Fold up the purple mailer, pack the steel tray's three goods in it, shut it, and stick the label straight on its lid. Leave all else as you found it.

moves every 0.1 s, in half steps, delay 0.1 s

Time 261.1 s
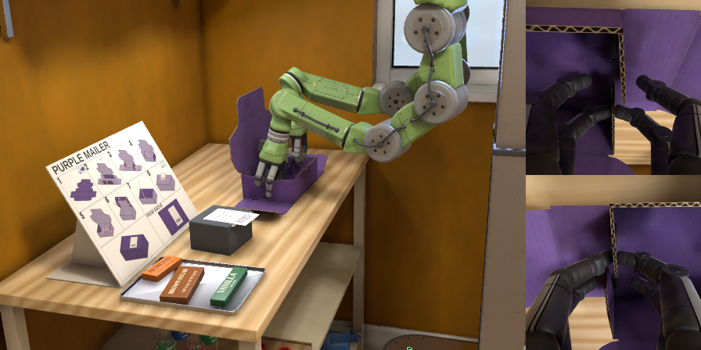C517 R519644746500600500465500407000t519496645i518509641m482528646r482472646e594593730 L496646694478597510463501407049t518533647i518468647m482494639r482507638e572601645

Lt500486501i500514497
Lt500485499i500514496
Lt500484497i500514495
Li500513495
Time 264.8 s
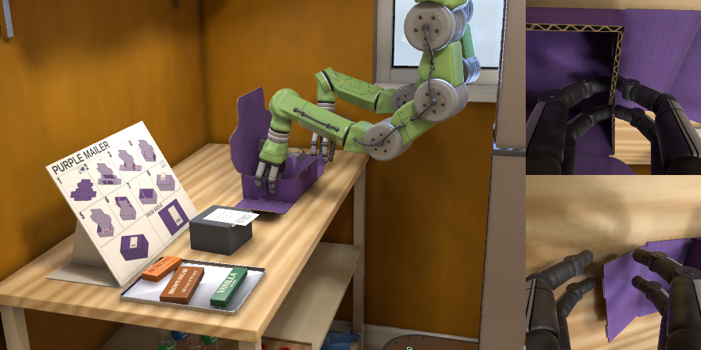C517 R543651772491597476464474410043t519470646i518530646m482531647r482469646e608597738 L496646694477597509462500407000t519504645i518491640m482494639r482507638e572600645

R482496451499498498500
R481488447498496494500
R487468460495492491500
R497448474495482491500
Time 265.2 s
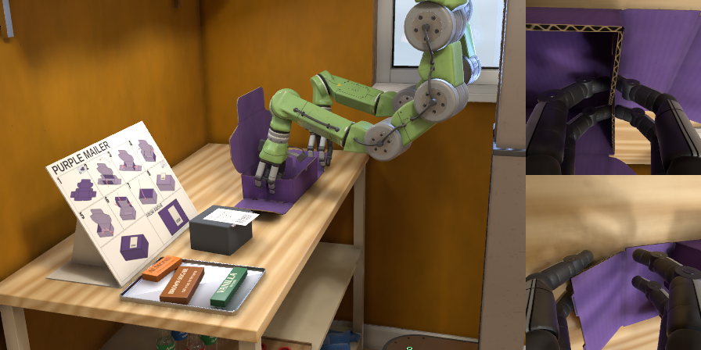C517 R540649762495597475465475410044t519470646i518530646m482531647r482469646e606596736 L496646694477597509462500407000t519504645i518491640m482494639r482507638e572600645

R506438478497460497500
R511438472499438502500
R514442467503422510500r500502500
R513448463506410515500
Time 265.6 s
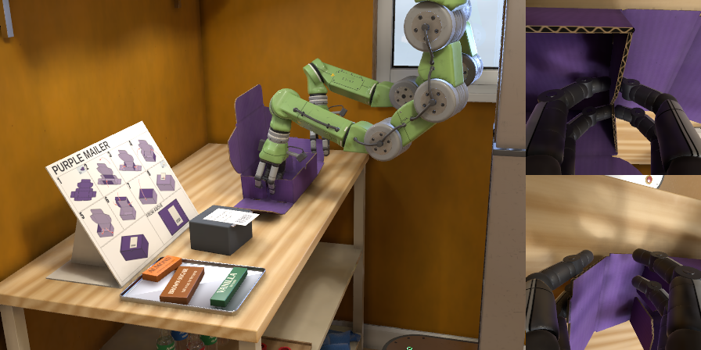C517 R541637757504597474498474403044t519470646i518530646m482531647r482466647e605587735 L496646694477597509463500407000t519504645i518491640m482494639r482508638e572600645

R508458462509402518500r500505500
R501468465512396520500r500506499e516482477
R491476474515394519500r500506499e509500481
R480482481517394518500r500506499e504502484 L502508499
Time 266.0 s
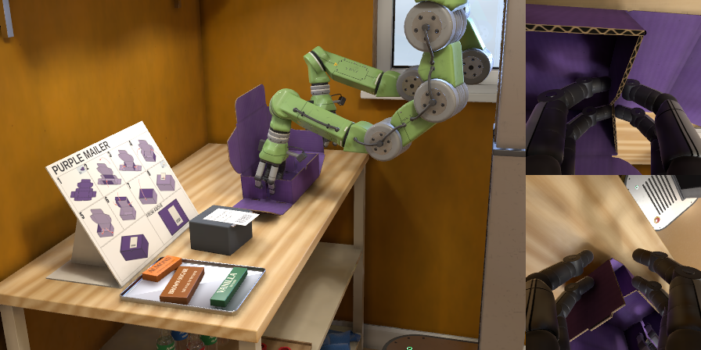C517 R542629751505599484559484421044t519470646i518530646m482531647r482468647e609582731 L496646694477597509462500407000t518504645i518491640m482494639r482508639e572600645

R466488489519398517500
R457494495522408519500
R470498498514444513500
R489500499
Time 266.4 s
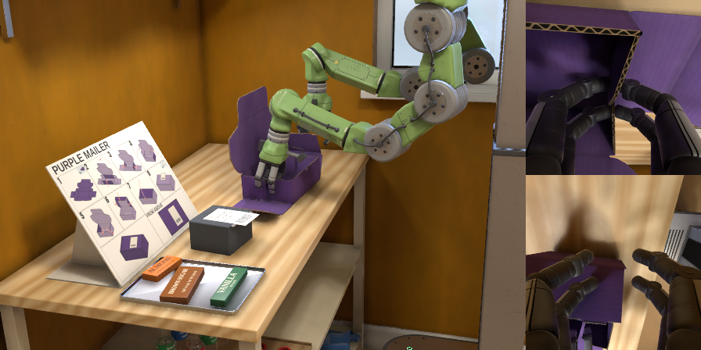C517 R535627749497600501598503482043t519470646i518530646m482531647r482474646e609583728 L496647694477597509462500407000t518504645i518491640m482494639r482508639e572601645

R500500500501498502500r500497501
Rr500496501
R496502501501496504500r500495501
R473508507514470521500r500495501
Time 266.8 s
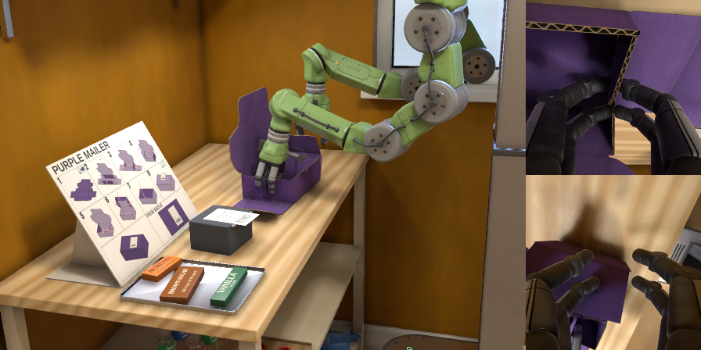C517 R534627749495600503599506491043t519470646i518530646m482531647r482474646e609584728 L496647694477597509463500407000t518504645i518491640m482494639r482508639e572601645

R449516512528444540500r500495501
R449524510536438548500r500495501
R458530505537444550500r500495501
R466528491528454542500
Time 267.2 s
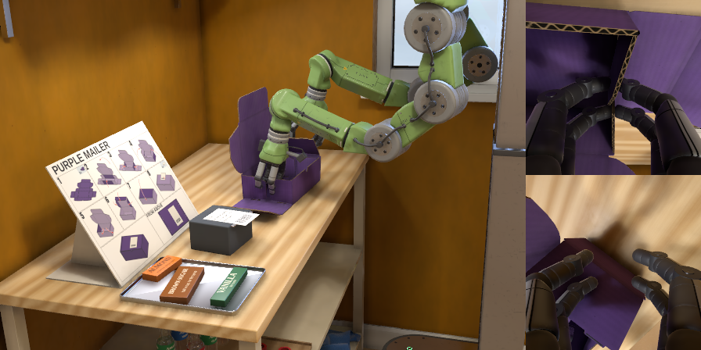C517 R523631752465592514590530531043t519470646i518530646m482530647r482471647e620594725 L496647694477597509463500407000t518504645i518491640m482494639r482508639e572601645

R473524476523462529500r500496501
R473522468524460512500
R473522468529456500500r500494501
R474524474538452494500r500497501
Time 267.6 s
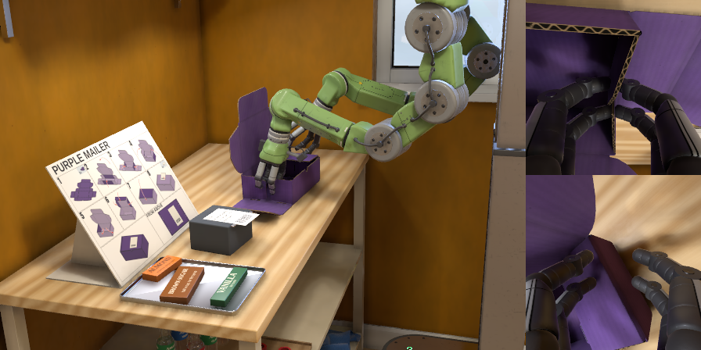C517 R517634747445582516569535563043t519470646i518530646m482530647r482468647e625598723 L496647694477597509463500407000t518504645i518491640m482494639r482508639e572601645

R478528481543448490500
R486530487545452492500r500501500
R493528491541460497500r500503500
R498516494525476501500r500504500
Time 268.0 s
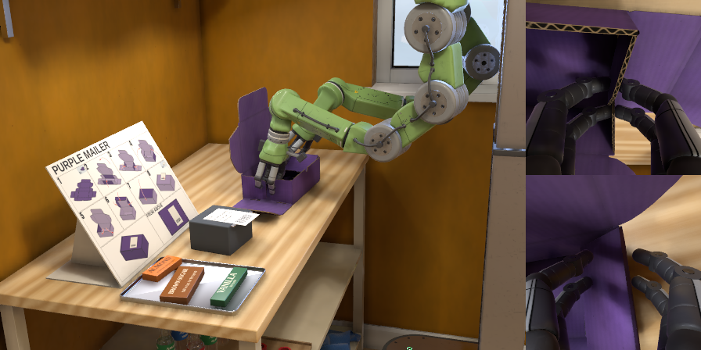C517 R512640744443579521543507590043t519470646i518530646m482530647r482466647e625599723 L496647694477597509463500407000t518504645i518491640m482494639r482508638e572601645

R501506496r500504500
Rr500504499
R502500499500500500500r500504499
hold
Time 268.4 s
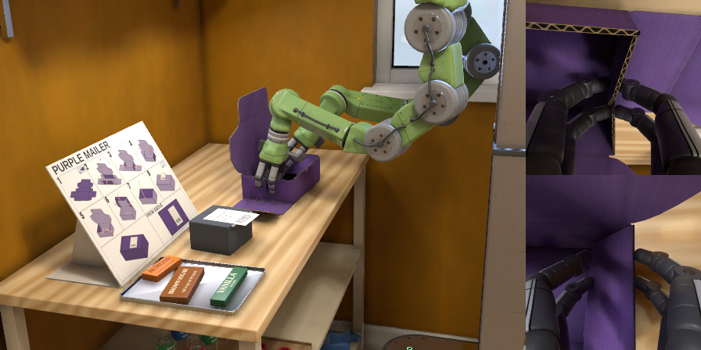C517 R512641743441577523536501593045t519470646i518531647m482530647r482468647e626599723 L496647694477597509463500407000t518504645i518491640m482494639r482508638e572601645

Rr500504499
hold
R502500499t500502500i500499500m500497500r500502500
R508506498501504502500t500504500i500499500m500495500r500501500
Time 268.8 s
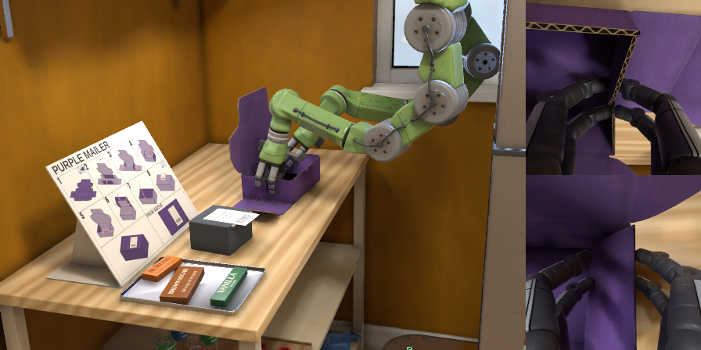C517 R512641743441577523536501593045t519470646i518531647m482530647r482469647e626599723 L496647694477597509463500407000t518504645i518491640m482494639r482508638e572601645

R512510497503508503500t500504500r500501500
R510512499504506505500t500504500m500501500r500501500
R509514502504502507500t500504500i500501500m500501500r500501500
R508514506t500504500i500501500r500501500
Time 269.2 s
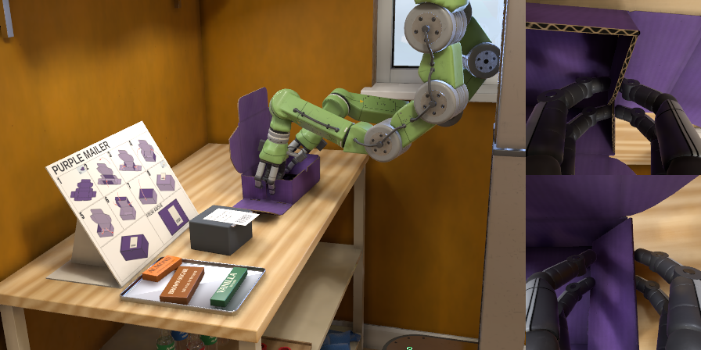C517 R514644743439575526540500592039t519475646i518531647m482529647r482469647e629600723 L496647694477597509463500407000t518504645i518491640m482494639r482508638e572601645

R507512509505500505500t500504500r500501500
R504508507505502505500t500504501r500501500
R504504505505502503500t500504501r500501500
R504500505505500503500t500505500
